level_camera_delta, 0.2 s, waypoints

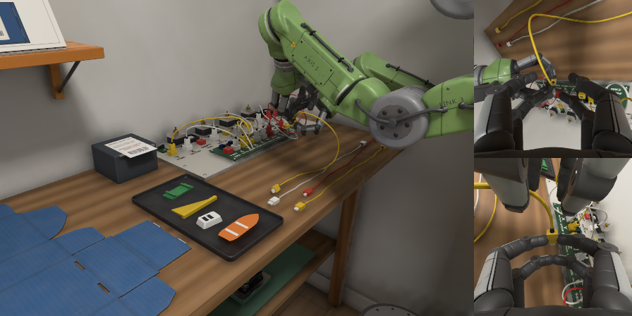R 162 328 954, -77 61 -18, -55 -49 68, 10, tips 18 -13 130, 18 13 131, -18 6 132, -18 -5 132. L 156 263 901, 26 85 46, -81 45 -38, 48, tips 19 31 147, 18 -33 146, -18 -21 147, -18 18 147. Base. Camera 416, 1 41 91, 100 -1 0

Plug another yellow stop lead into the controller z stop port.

R500500500500500500490t500503498i500494497m500492495r500508495 L500500500500500500501t500500500i500500500m500500500r500500500 B500500500
